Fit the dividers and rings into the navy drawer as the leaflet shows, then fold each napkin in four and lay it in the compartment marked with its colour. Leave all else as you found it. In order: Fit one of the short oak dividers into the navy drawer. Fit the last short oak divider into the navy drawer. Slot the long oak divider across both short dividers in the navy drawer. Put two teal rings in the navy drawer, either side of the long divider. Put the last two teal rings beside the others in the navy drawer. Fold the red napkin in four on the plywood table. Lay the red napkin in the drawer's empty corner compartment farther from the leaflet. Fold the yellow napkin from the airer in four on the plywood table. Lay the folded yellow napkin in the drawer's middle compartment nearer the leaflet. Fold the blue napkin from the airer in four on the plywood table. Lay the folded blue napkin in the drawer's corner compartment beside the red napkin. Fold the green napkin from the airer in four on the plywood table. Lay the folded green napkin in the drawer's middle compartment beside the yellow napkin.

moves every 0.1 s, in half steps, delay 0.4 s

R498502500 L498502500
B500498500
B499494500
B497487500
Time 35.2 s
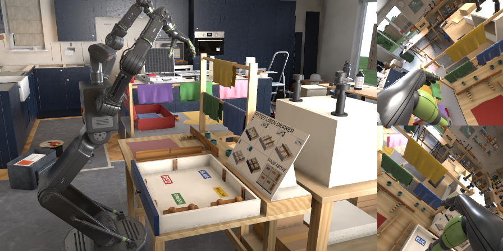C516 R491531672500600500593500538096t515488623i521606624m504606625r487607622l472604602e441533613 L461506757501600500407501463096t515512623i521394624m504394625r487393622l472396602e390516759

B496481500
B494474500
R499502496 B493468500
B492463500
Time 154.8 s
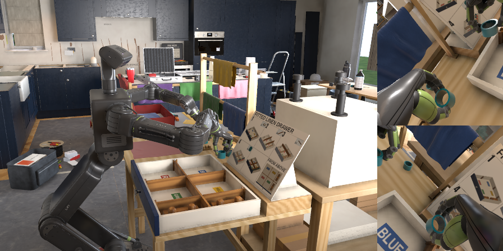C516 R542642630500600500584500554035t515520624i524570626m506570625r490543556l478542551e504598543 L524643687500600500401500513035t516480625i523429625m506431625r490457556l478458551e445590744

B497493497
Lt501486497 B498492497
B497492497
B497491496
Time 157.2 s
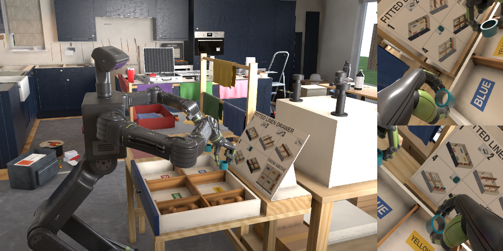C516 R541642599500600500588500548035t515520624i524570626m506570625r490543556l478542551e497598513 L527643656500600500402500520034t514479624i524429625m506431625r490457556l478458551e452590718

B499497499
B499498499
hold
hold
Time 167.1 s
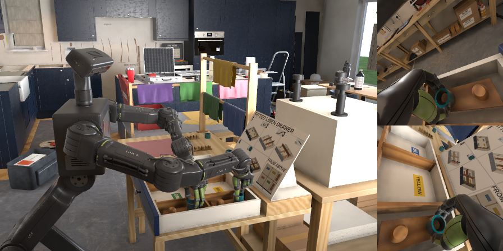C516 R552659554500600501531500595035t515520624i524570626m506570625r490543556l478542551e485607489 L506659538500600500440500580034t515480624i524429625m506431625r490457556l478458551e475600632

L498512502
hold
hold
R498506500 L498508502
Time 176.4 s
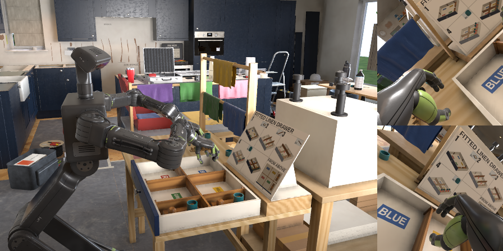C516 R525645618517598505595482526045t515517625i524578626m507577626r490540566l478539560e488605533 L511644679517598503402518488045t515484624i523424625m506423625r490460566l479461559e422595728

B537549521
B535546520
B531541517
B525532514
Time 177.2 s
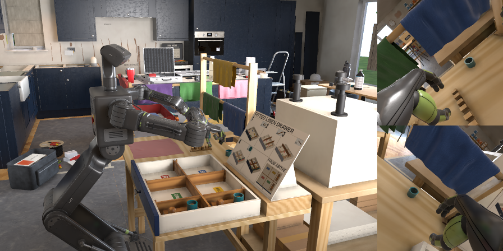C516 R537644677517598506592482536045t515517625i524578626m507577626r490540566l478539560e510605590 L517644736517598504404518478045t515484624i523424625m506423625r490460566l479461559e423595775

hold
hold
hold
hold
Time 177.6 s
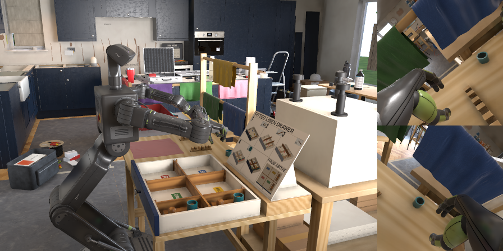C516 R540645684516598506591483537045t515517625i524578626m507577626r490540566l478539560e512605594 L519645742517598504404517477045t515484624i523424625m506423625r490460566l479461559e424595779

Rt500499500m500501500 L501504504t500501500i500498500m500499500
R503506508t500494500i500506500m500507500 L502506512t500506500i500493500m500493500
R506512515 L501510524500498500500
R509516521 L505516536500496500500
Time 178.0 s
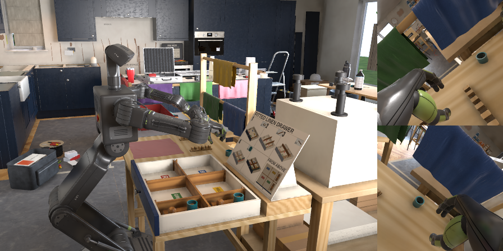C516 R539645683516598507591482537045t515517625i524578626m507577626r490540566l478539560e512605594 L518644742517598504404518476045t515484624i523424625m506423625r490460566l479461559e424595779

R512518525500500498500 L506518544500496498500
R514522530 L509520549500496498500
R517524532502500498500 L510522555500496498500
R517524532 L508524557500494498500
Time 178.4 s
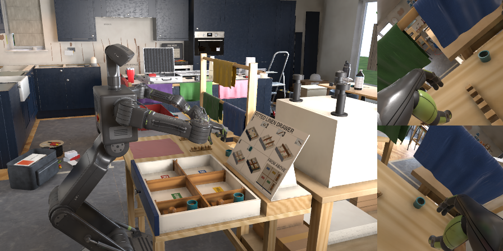C516 R540646686516598507591483537057t515511625i524583626m507583626r490540566l478539560e512606596 L519646746517598505405518475057t515489624i523417625m506417625r490460566l479461559e422595779

R517524532 L508524557502494498500
R515524534500500498500 L510522557502494498500
R515524534 L510522557
R517524532502500498500 L508522555500496498500e498502500
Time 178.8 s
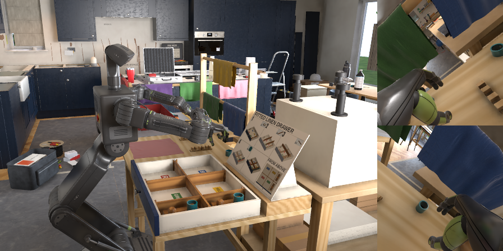C516 R544651692517598507591481537057t515511625i524583626m507584626r490540566l478539560e512609602 L521650757518598505406519472058t515489624i523417625m506416625r490460566l479461559e420597780

R517524532502500498500 L508524555500494498500
R520524529 L514524555500494498500
R524524527 L518526554500496500500
R531522522500500500500 L523526549500496502500
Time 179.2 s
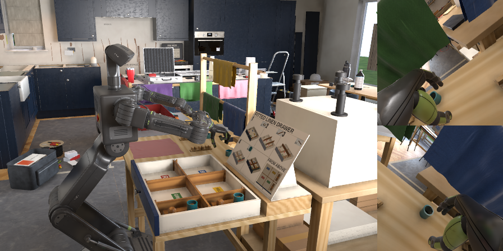C516 R548656699518598507591480537057t515511625i524583626m507584626r490540566l478539560e511611609 L523655769519598506407520469058t515489624i523417625m506416625r490460566l479461559e419598780

R535522517498500502500 L527526547500496502500
R530518514e499494522 L526522541500496502500
R524516511500500502500 L521518531498496502500e525500488
R515510508500500502500 L513512520e517498492
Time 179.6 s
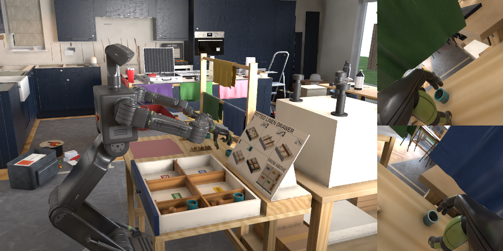C516 R553660704518598507591480537057t515511625i524583626m507584626r490540566l478539560e510613616 L527660780518598507408519465058t515489624i523417625m506416625r490460566l479461559e421600779

R509508505 L508506513e514496496
L503506508
R500502502
hold
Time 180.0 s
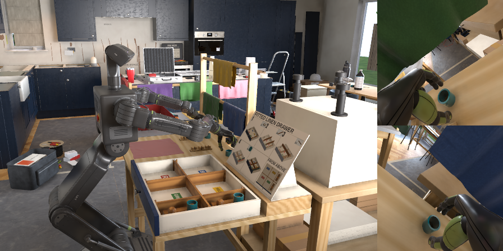C516 R558663707516598507591483537057t515511625i524583626m507584626r490540566l478539560e509612620 L531663787516599506409517463058t515489624i523417625m506416625r490460566l479461559e427601777

hold
hold
hold
L500504502
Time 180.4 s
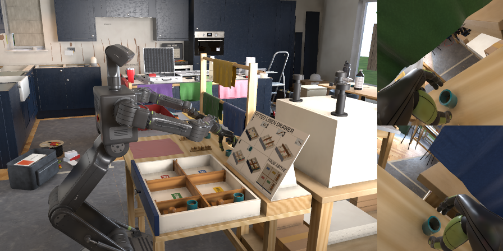C516 R559664707516598507591483537057t515511625i524583626m507584626r490540566l478539560e509612620 L532664788516598506409517463058t515489624i523417625m506416625r490460566l479461559e428600777

R500504502 L501506504
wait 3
R502508502497500505500 L502508502499498506500
R505514503493500511500 L504516501495498511500
R507518505494500515500 L508520503494500515500
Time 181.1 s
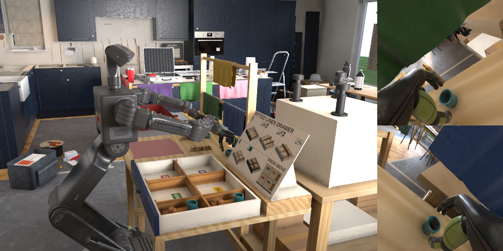C516 R559664707516598507591483537057t515511625i524583626m507584626r490540566l478539560e509612621 L532664788516598506409517463058t515489624i523417625m506416625r490460566l479461559e428601776

R507520503494500517500 L507520505494500517500
R505520503494500515500 L507518503494500515500
R505516503496500513500 L506514501495500511500
R503510504497500507500 L504510499497500507500
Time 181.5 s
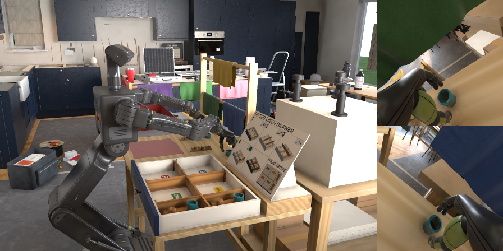C516 R560666707509600504592490537057t515511625i524583626m507584626r490540566l478539560e508612624 L532667788509600504408510462058t515489624i523417625m506416625r490460566l479461559e432601774

R500504502498500502500
hold
L498502502
Rt500506500i500497500m500495500 Lt500493500i500505500m500505500
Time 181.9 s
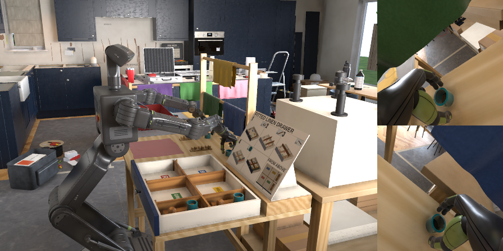C516 R560669707500600500593500538057t515511625i524583626m507584626r490540566l478539560e507612628 L533669788500600500407500462058t515489624i523417625m506416625r490460566l479461559e437602771

hold
Rt500506500i500496500m500494500 Li500505500m500505500
Rt500504500i500495500m500494500 Lt500496500i500505500m500505500
Rt500504500i500494500m500494500 Lt500496500i500505500m500505500
Rt500504500i500494500m500494500 Li500505500m500505500
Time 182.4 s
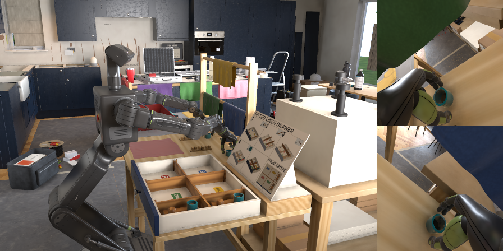C516 R560669708500600500593500538051t515515625i524581626m507580626r490540566l478539560e507612628 L533669788500600500407500462049t515485624i523421625m506420625r490460566l479461559e437602771

Rt500504500i500493500m500494500 Lt500496500i500505500m500505500
Rt500501500i500493500m500499500 Lt500496500i500505500m500505500
Rt500499499i500493499m500500499 Lt501500500i501500500m500501500
Rt500505499i500497499m500497499 Lt501494499i500501500m500502499r500499499
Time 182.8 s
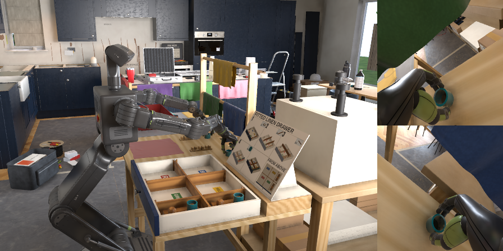C516 R560669708500600500593500538041t515519625i524576626m507574626r490540566l478539560e507612628 L533669788500600500407500462040t515481624i523426625m506425625r490460566l479461559e437602771

Rt501512498i499496499m500494499r500500498l500500498 Lt501488498i499504499m500504498r500500497l500500498
Rt502515498i499496499m500494499r500500497l501500497 Lt501485497i499507499m500507498l501500497
Rt501513498r500500497 Lr500500497
Rt501512498r500500497l501501497 Lt500486497i499508498m499509498r500500497l501499497
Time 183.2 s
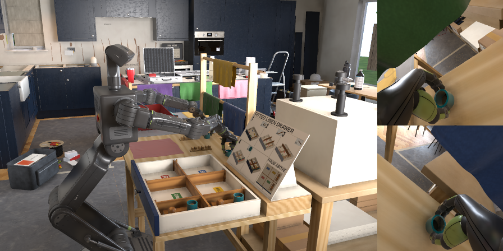C516 R560669708500600500593500538038t515518624i524569626m507572625r490540566l478539560e507612628 L533669788500600500407500462038t515480625i524428625m506428626r490460566l479461559e437602771

Ri499494499m499494498r500500497 Lr500500497
Rr500500497l501501498 Lr500500497l500500498
Rt501512498r500500497l500500498 Lr500500497l500500498
R498500500t501513498m500494498l500500498
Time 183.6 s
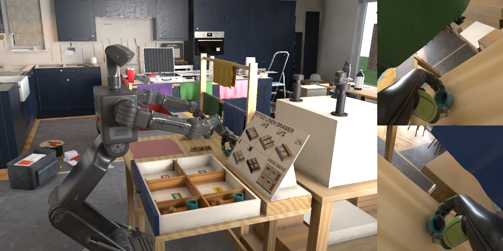C516 R560669708500600500593500538035t515520624i524570626m507571626r490540563l479539557e507612628 L533669788500600500407500462035t515478624i524429626m507428625r490460563l479461557e437602771

R496496501r500501497l500500498 L498498500t501485497m500507498r500499498l500499498
R496490499m500493498l500501498 L496492499
R492484497t501514497 L491484495500502500500
R485480494r499501499 L488480488500504500500r499499499l500499499
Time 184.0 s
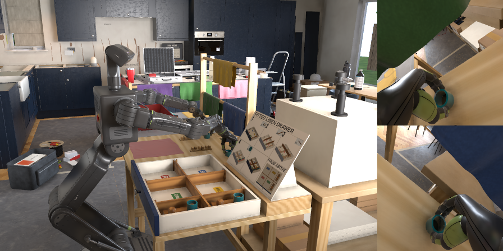C516 R560669707500600500593500538035t515520625i524570626m506571625r490540559l479540553e507612628 L533669788500600500407500462034t515478624i523429625m506429625r490460559l479460553e437602771

R478474489500498500500i499493498l500501499 L483476478500508500500
R473472482500496500500r499502499 L479472469498512500500e474476518
R464468477500496500500t501514497 L478466459498514500500t500485497r500499499l500499499e470472518
R460466473500494500500t501515497 L477464449500516500500
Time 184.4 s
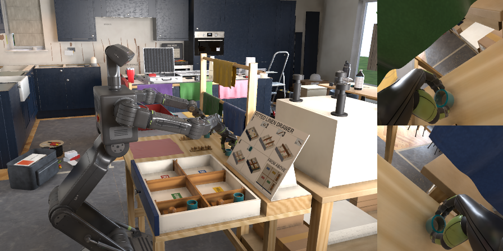C516 R559667707500600500593500538035t515521625i524570626m506571625r490541557l479541552e508611626 L532667787500600500407500463034t515478624i523429625m506428625r490459558l479460552e435600773

R465470467500492502500m500492498 L477470441500518502500
R474474461498490502500 L483472436498516500500
R480480458498488500500t501516497i499492499e509484446 L488480431498516500500
R482480458500488500500e506484445 L490482431500516500500
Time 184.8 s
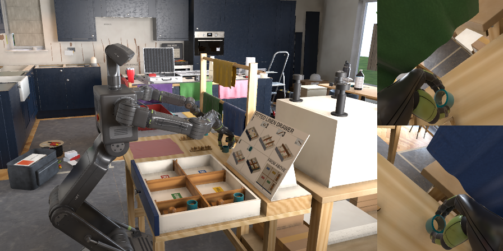C516 R552659701501600500591499541035t515521624i523570625m506571625r490543556l478542551e511609616 L528659778500600500404500473034t514478624i523429625m506428625r490458556l478458551e429595776

R482480456500488502500e504484443 L492484430500516502500t502485497m500508498r500499499
R484482456500488502500 L492482430498516500500
R484484456498488500500 L492482430498516500500
R484482458498488500500 L490482431500516500500e510482497
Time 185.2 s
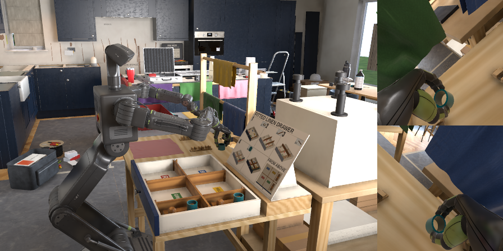C516 R547654692501600500588499548035t515521624i523570626m506571626r490543556l478542551e512606605 L525653763500600500401500485034t514478624i523430625m506428625r490458556l478458551e427593778

R484480458500486500500 L490484431500516500500
R484482458500486502500 L490484431498514500500
R484480458500488502500 L492482432498514500500
R484482460498488500500 L493484436500514500500
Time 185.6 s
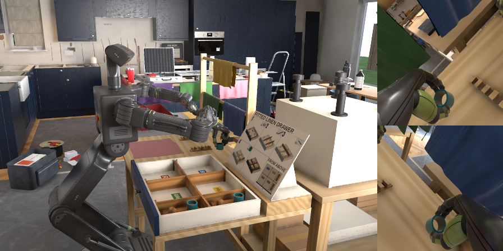C516 R544650684501600500584500554035t515521624i523570626m506571626r490543556l478542551e512604593 L523649750500600500400500495034t515479624i523430625m506429625r490457556l478458551e429591777

R487486465498490500500 L492486447500512502500
R488488473500492500500 L494490454498510502500
R491492481500494500500 L495492466498508500500
R494494487500496500500 L497496476500506500500
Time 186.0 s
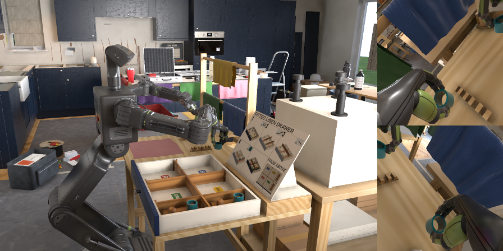C516 R540646674500600500578500562035t515521624i523570626m506571626r490543556l478542551e510602582 L522645735500600500400500506034t515479624i523430625m506429625r490457556l478458551e432589775

R497498494500498502500 L498498488500504500500
hold
hold
hold
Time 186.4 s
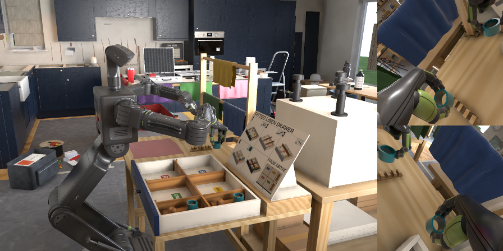C516 R538643669501600500575500567035t515521624i523570626m506571626r490543556l478542551e509601576 L520643726500600500401500513034t515479624i523430625m506429625r490457556l478458551e434588774

hold
hold
hold
hold
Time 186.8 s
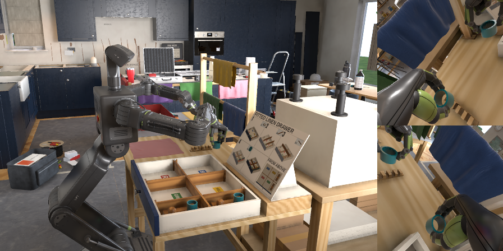C516 R538643668500600500574500567035t515521624i523570626m506571626r490543556l478542551e509601576 L520643724500600500401500514034t515479624i523430625m506429625r490457556l478458551e435588774

B497496498
B491489495
B482478490
B474469485
B468461481
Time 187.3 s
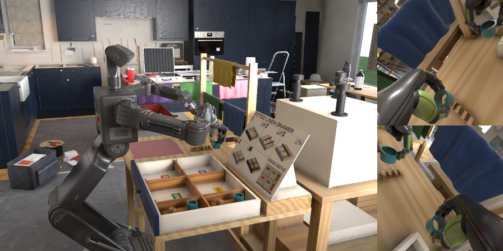C516 R538643668500600500574500567035t515521624i523570626m506571626r490543556l478542551e508601575 L520643724500600500401500514034t515479624i523430625m506429625r490457556l478458551e435588773

B463456479
B461452478
B460451477
B461453477
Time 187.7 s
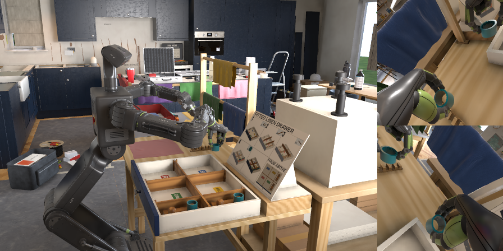C516 R534642652500600500577500564035t515521624i523570626m506571626r490543556l478542551e500601556 L518643709500600499401500517034t515479624i523430625m506429625r490457556l478458551e435588757

B464457479
B469462482
R501504496 B476470487
B483479490
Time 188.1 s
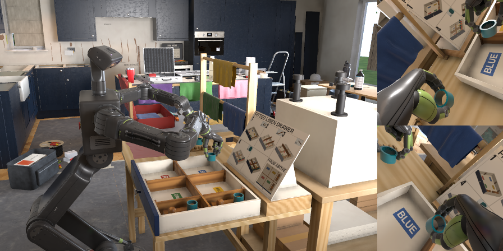C516 R524642613500600500581500559035t515521624i523570626m506571626r490543556l478542551e485601525 L513642671500600500403500525034t515479624i523430625m506429625r490457556l478458551e433588729

B491490495
B499493496
B503484492
B504468485
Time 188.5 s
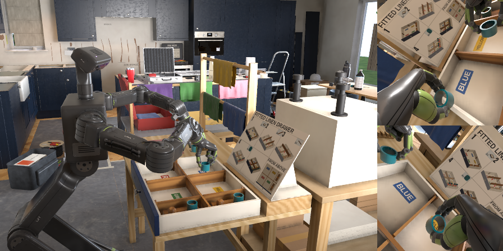C516 R518643592500600501583500555035t515521624i523570626m506571626r490543556l478542551e474601505 L509643650500600500404500529034t515479624i523430625m506429625r490457556l478458551e431588711

B505456479
B505450476
B505450476
B505457479
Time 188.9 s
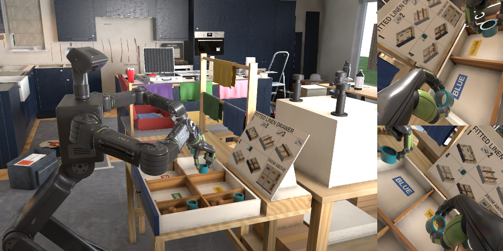C516 R519643586500600499584500553035t515521624i523570626m506571626r490543556l478542551e474601496 L511643645500600499405500530034t515479624i523430625m506429625r490457556l478458551e436588703

Lt500485497i500507499 B504469485
B502484492
hold
hold
